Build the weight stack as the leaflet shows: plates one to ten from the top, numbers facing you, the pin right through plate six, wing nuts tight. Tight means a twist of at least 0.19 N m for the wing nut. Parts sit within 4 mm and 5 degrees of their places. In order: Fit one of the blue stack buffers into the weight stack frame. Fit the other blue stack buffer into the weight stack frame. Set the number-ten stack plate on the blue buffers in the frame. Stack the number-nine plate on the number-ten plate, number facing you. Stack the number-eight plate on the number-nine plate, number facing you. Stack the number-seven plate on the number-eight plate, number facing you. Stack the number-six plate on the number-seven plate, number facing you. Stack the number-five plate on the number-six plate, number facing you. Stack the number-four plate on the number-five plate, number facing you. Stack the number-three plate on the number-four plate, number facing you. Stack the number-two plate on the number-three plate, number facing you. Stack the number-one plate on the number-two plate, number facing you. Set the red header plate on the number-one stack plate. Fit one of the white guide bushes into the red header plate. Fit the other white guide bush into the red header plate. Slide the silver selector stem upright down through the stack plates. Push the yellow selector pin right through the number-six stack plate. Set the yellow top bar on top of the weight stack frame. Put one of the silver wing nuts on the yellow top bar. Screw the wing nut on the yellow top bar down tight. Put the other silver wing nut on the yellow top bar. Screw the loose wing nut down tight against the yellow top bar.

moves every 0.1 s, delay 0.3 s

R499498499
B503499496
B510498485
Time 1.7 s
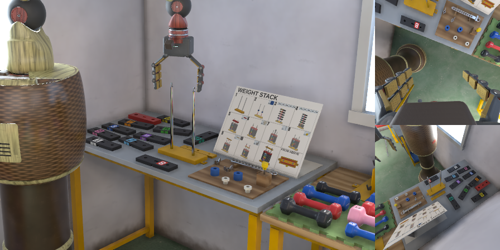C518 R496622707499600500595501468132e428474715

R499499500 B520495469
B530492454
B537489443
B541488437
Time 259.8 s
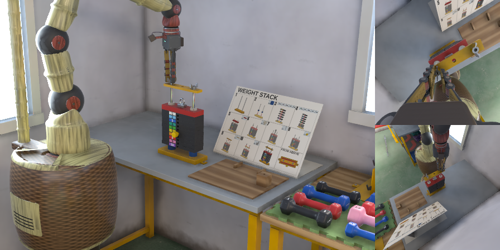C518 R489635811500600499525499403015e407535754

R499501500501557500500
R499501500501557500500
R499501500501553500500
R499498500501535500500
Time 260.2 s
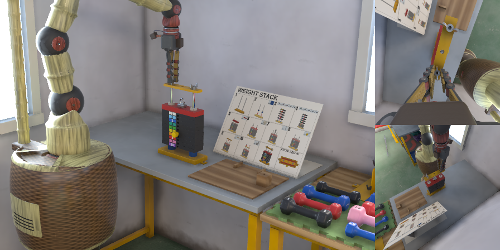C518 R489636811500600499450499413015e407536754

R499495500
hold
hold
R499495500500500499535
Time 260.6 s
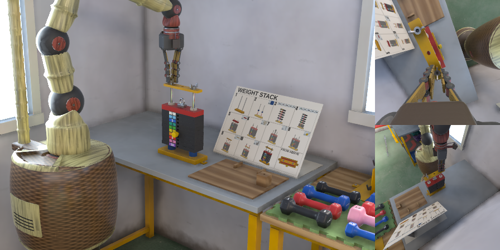C518 R489636811499600499410499456015e407536754

hold
hold
hold
hold
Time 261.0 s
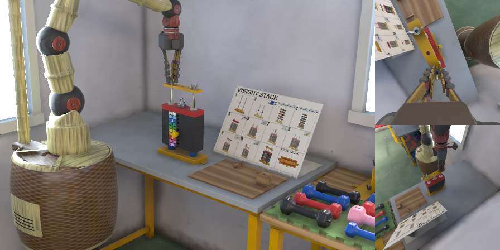C518 R489636811500600499410499457015e407536754

hold
hold
hold
hold
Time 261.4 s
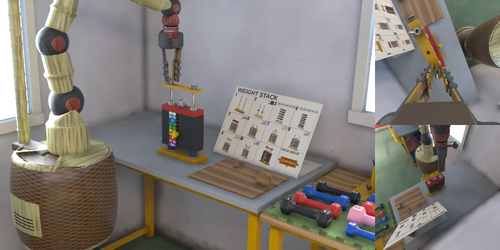C518 R489634811500600499410500457029e406536754

hold
hold
hold
R501498507
R504498514
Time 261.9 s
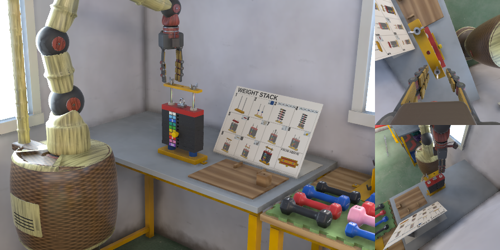C518 R489635811500600499410500457050e407536754

R507498519
R509498517
R513498513501496500500
R517498508501491500500
R519498498501489500500
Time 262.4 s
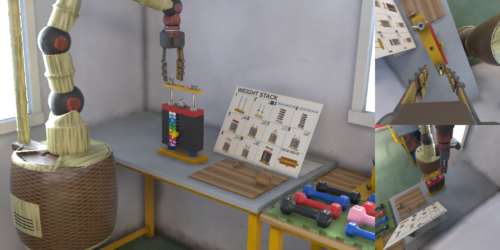C518 R490634816500600499410500457050e410536757

R518499489500489500500
R513499481500489499500
R506499479500488499500
R494498480500488500500
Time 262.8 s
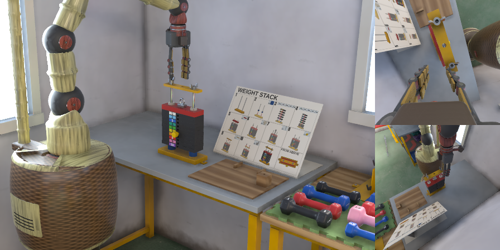C518 R497634820500600500414499448050e415537760

R485499485500488500500
R479499494500489500500
R477499502500489500500
R476499512500488500500
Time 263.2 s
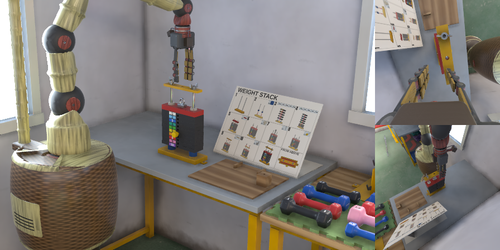C518 R500634813500600500424500435050e414537758

R478499519500488500500
R487499523500489500500
R498498522500489500500
R508498517500489501500
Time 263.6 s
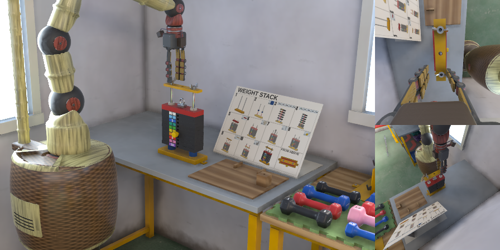C518 R491635813500600500436500423050e409536755

R514499511500488501500
R519499500500489500500
R521499491501489499500
R516498485501489499500
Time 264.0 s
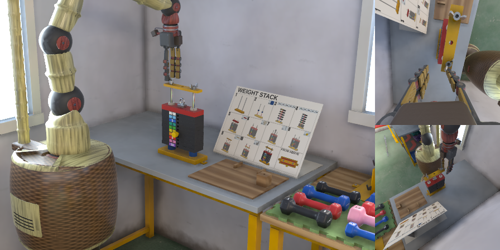C518 R489634822500600499449500414050e411537759

R508499482500488500500
R497499481500488500500
R488499482500488500500
R478498488500489500500
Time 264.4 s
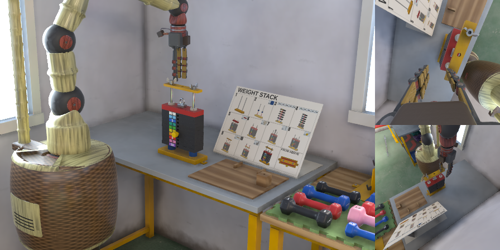C518 R497635820500600500463500407050e415537760

R472498496499489500500
R472499504499489500500
R476499510500488500500
R486499516500489500500
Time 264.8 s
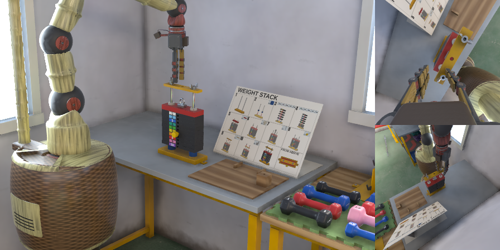C518 R493635814500600500479500402050e410536756

R495499520500489501500
R505499518500489501500
R513499513501488500500
R519499504501488500500
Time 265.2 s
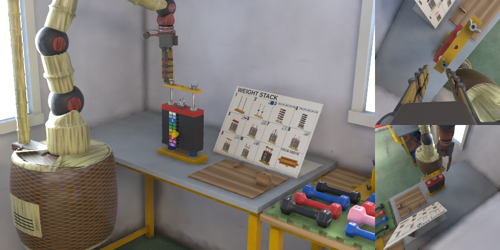C518 R484635817501600500495500400050e406536754

R522498497500489500500
R518499488500489500500
R511499482500489500500
R499499479500488500500
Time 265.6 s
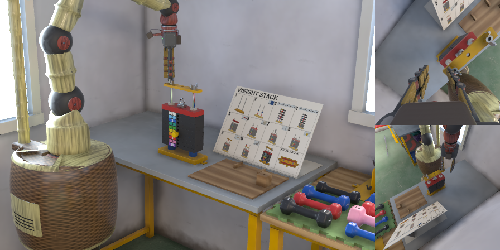C518 R488635823500600500512500401050e411537759

R489498479500488499500
R480498483500489499500
R473499487500489500500
R473499496500489500500
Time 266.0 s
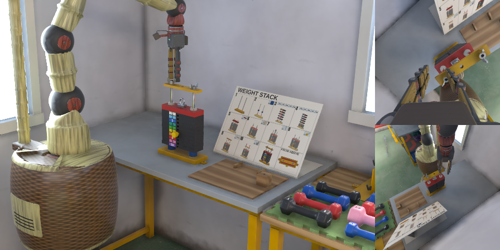C518 R493635818500600500528500404049e412537758

R478499504500488500500
R485499513499488500500
R492499517499489501500
R503499519500489501500
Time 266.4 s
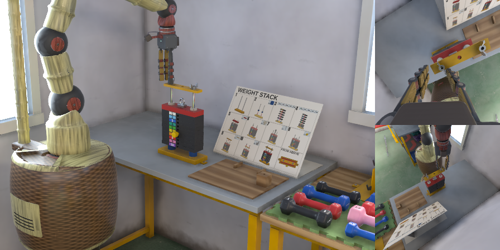C518 R484635813501600501543500410050e403535752

R513499517501489501500
R518499510501489500500
R519499502500488500500
R516498491500488500500
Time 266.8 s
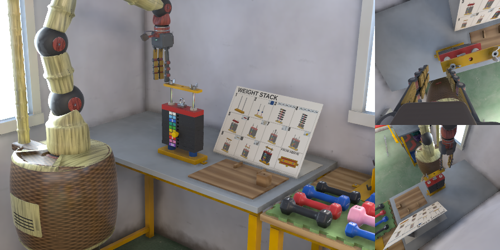C518 R480635819500600499557499418050e405536754

R512498482500489500500
R503498475501489499500
R494498474501489499500
R485499476500488500500
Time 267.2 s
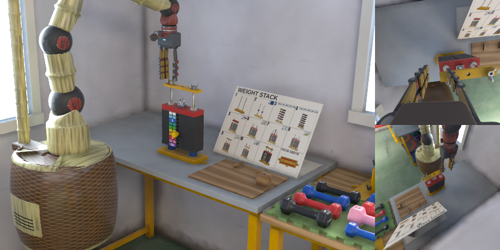C518 R488635821500600500570500428050e410536758

R480499481499489500500
R478499491499489500500
R478499501499489500500
R483499509499488500500
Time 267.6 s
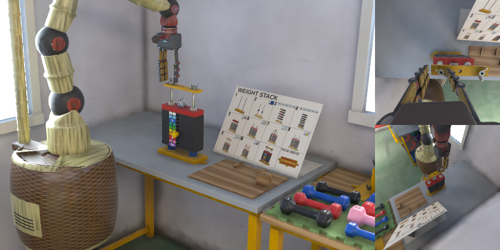C518 R486635812500600501580501441050e405535753

R490499515500488500500
R501499519500489501500
R509499520500489501500
R516499514500489500500
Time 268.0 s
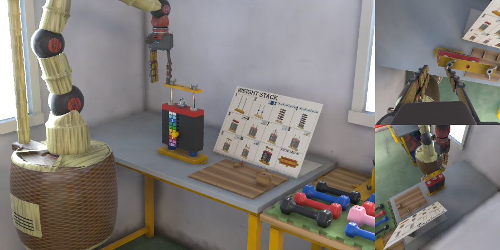C518 R478635811501600500589499454050e399535749

R518499505501488500500
R517498493501488500500
R514498483501488500500
R508498475500489499500
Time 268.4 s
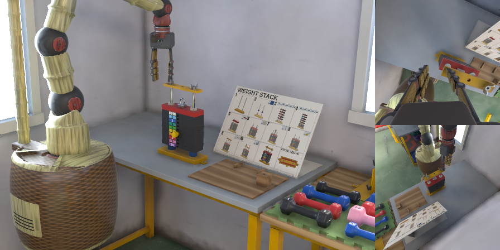C518 R481636819500600499595500469050e405536754

R501499470500489499500
R494499472500489500500
R491499480500489500500
R503502500499493500500
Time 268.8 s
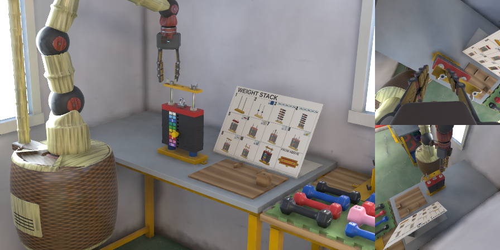C518 R486636814500600500599500485050e406536754

R516505516
R517505517
hold
R499499500
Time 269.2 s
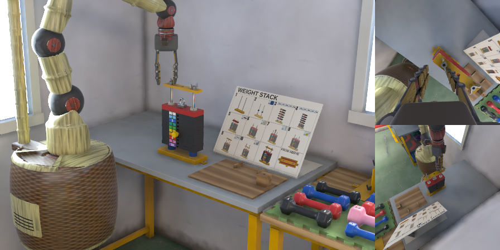C518 R485636807500600501600500500050e402535751

hold
R498499499500500499460
R499499499500500500460
R500500499500500500460
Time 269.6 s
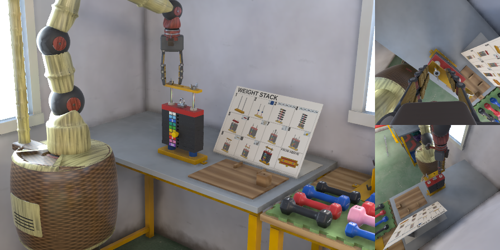C518 R489637811499600500600501500050e408536754

hold
hold
R500499499500500499460
R500500499500500499460
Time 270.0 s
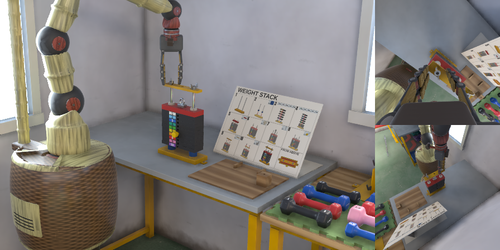C518 R489637811500600500600500500050e408536754

R500499499500500499467
hold
hold
hold
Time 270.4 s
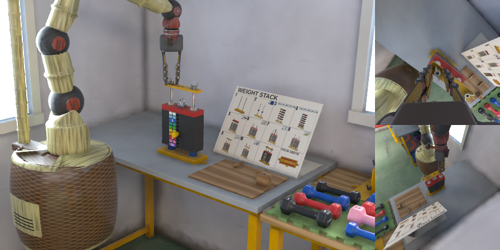C518 R489637811500600500600500500024e408536754

hold
R499498499500503500500
R498498498501519500500
R497498498501536500500
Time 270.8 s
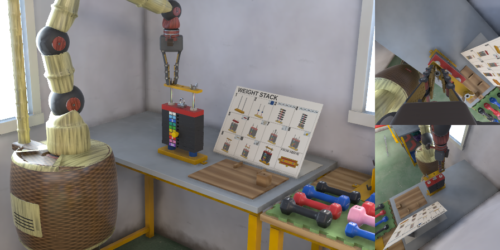C518 R489637811500600500600500500015e407536754

R496498498501546500500
R496498499500549500500
R497498499500549500500
R497498499500549501500
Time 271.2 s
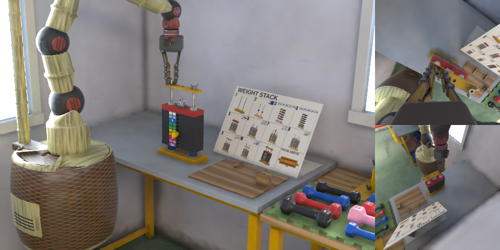C518 R489637811500600500597500476015e407536754

R497498499501549500500
R497498499501549500500
R497499499501549500500
R497499499500546500500
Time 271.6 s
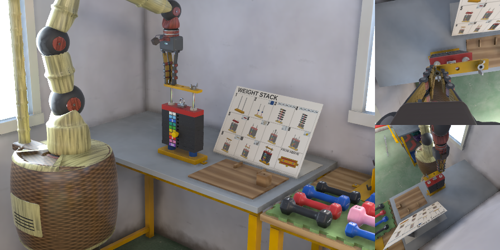C518 R489637811500600500560500420015e407536754

R497499499500530500500
R498499499500513501500
hold
hold
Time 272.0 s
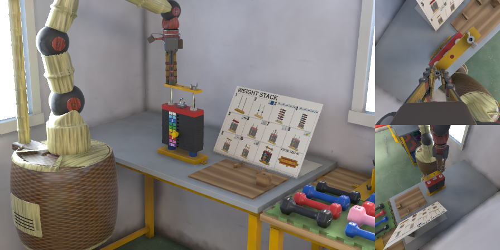C518 R489637811501600500499500400015e406536754

R498499499500508500500
R498499499500514500500
R498499499500512501500
hold
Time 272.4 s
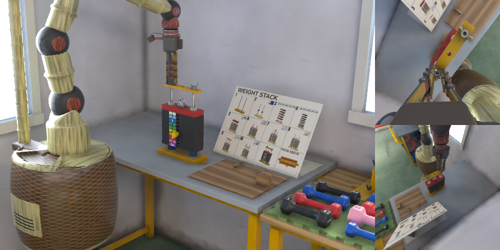C518 R489637811501600500489500401015e407536754

hold
R498499498501503500530
hold
hold
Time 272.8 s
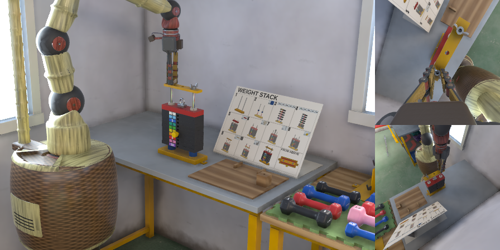C518 R489637811501600499478500403015e407536754

hold
hold
hold
hold
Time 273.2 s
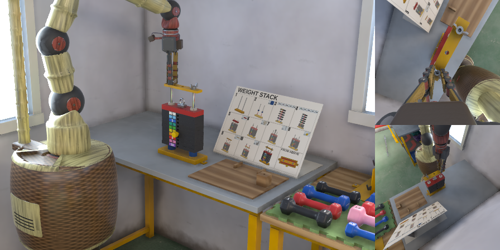C518 R489637811501600500476500403018e406536754

hold
R500499500
hold
hold
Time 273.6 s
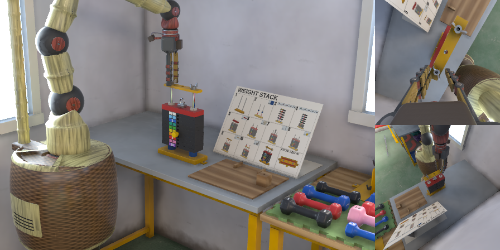C518 R488637811500600500475500403045e406536754

R500486499
R499473498
R492458493500500500500
R483453486
R472452479
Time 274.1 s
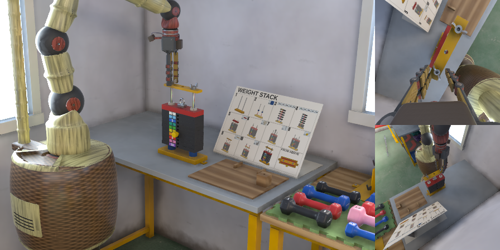C518 R488636811500600500475500403045e406536754

R464460474
R467470475
R476480482
R489490491
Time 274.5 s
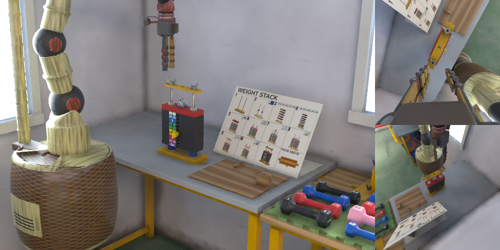C518 R483619807501600500475501403046e397534747

R497496497
hold
R500499498
hold
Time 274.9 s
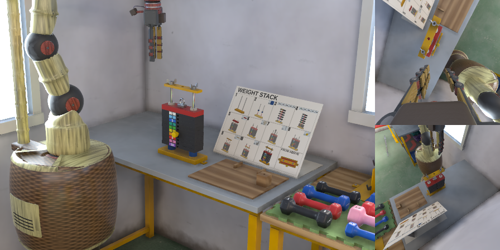C518 R472610799501600501475501403046e386534740

hold
R499499498
R499498498
hold
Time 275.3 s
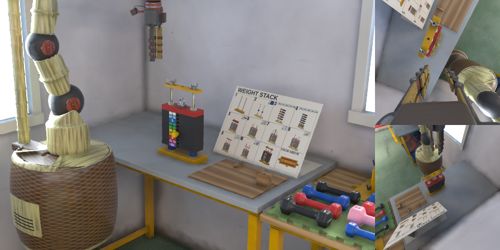C518 R472610799500600500475500403046e387534740

hold
hold
hold
hold
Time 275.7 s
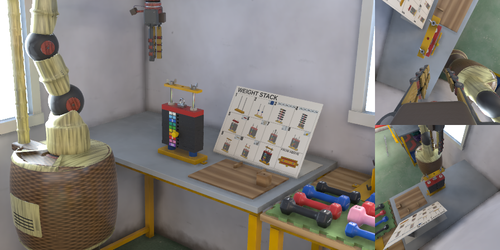C518 R472610799500600500475500403046e386534740

hold
hold
hold
hold
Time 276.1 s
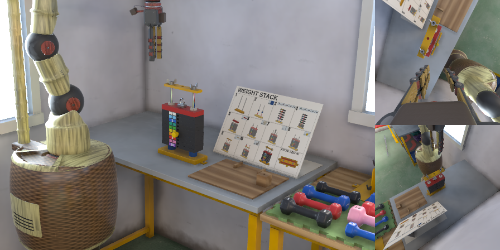C518 R472610799500600500475500403046e386534740

hold
hold
hold
hold
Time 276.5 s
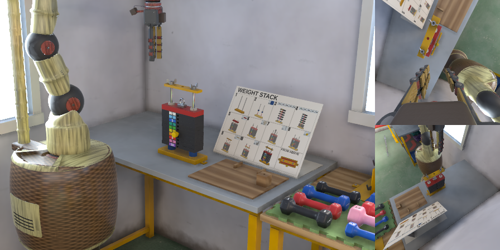C518 R472610799500600500475500403046e386534740

done
